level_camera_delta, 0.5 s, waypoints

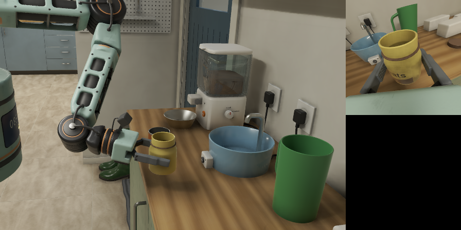R 2 373 728, 98 18 -8, -8 0 -100, 67. Camera 472, 1 35 94, 100 -4 0

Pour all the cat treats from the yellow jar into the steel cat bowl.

R496483641500475500494
